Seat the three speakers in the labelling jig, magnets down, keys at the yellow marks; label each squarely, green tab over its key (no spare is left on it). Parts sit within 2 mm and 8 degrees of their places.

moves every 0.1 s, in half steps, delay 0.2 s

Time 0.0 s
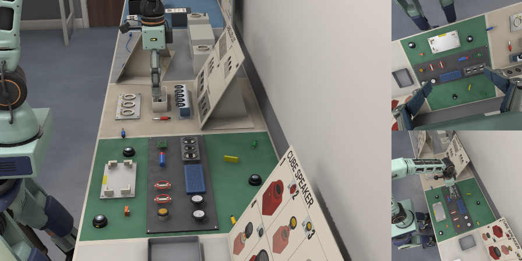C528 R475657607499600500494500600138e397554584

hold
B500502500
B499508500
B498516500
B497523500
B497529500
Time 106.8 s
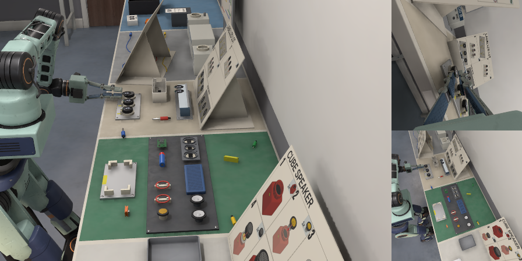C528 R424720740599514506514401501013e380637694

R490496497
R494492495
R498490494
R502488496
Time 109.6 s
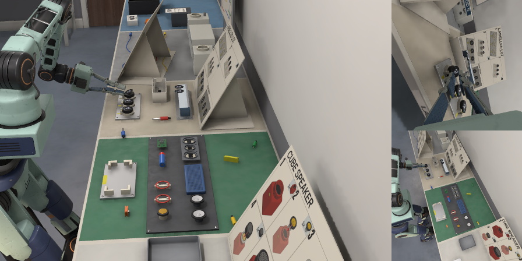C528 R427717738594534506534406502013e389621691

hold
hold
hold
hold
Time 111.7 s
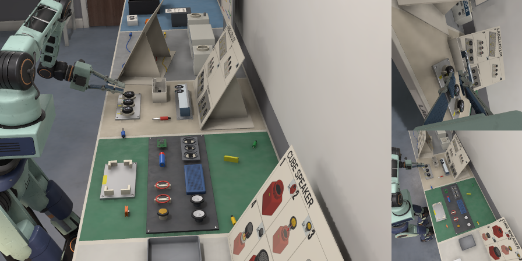C528 R427714738594534506534406502013e389619690

hold
R510500503
R519500505
R525500506
R523502507500498500500e516504498
R516506505
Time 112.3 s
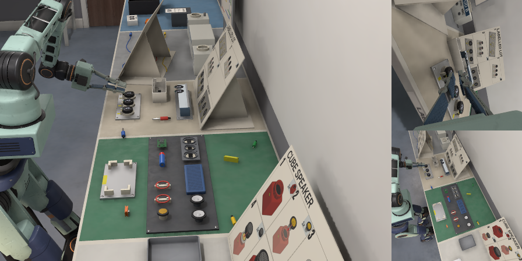C528 R430714739594534505534406502013e390619690

R507510502
R501512502
R500510500
hold
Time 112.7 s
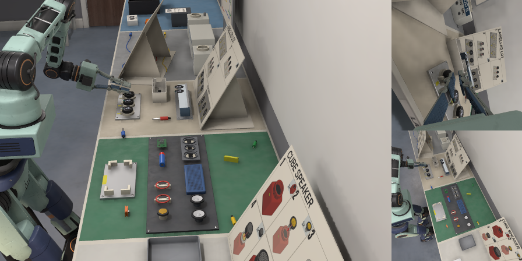C528 R433715740594534506534406502013e392621690

hold
hold
R500498500
R500494500
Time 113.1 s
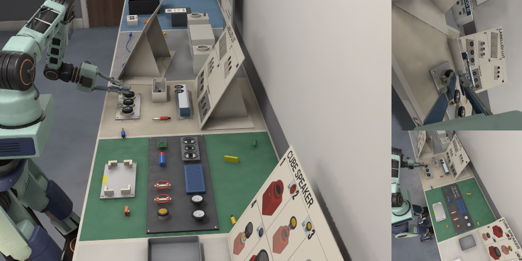C528 R433716740594534506534406502012e392621690

R500486500
R500476500501502502500
R504468499511506504500
R507466500524510509500
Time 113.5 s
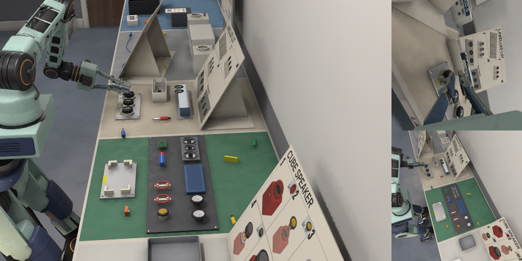C528 R433713740594534506534406502013e392618690

R510470497544518514500
R515474496560528519500e538456474
R518480497567534525500e545460470
R519486495568536526500e543462470
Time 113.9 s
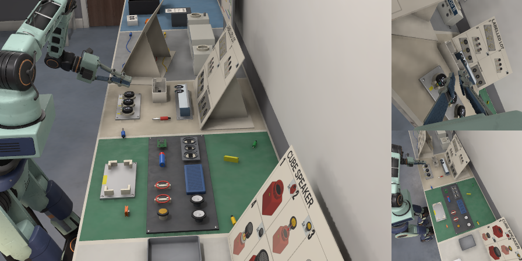C528 R435707740590542506542415468013e397610685

R521490494569540525500e540466470
R521492494567544525500e540472470
R522494496565546526500
R522494496562548525500
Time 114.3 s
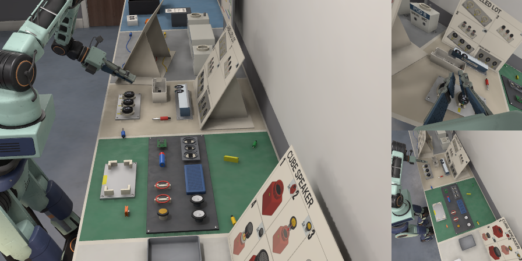C528 R439704738582556505537452421013e406602679

R521496494561552524500
R521496494559554525500
R521498494557556525500
R524498495555558523500e539488468
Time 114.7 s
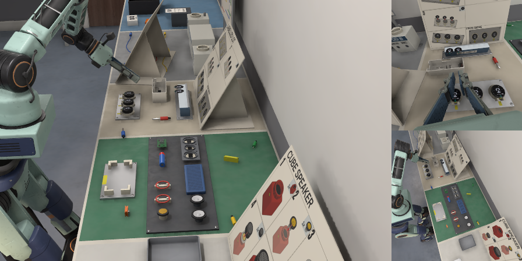C528 R443703737572569504507499400013e414597672

R522500496553558523500
R522500493551562524500
R522498493548566524500
R521500494544564524500
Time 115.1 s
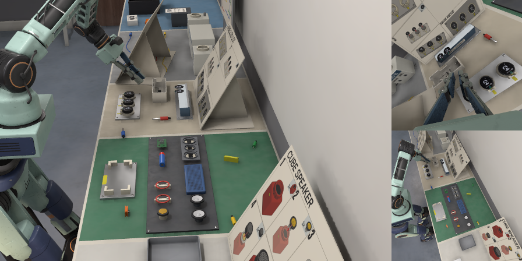C528 R448703736561579504460535415013e421594665

R522502496544568524500
R522502496541570524500e532502473
R521502494535570523500e532506476
R522502493533570523500e526506478
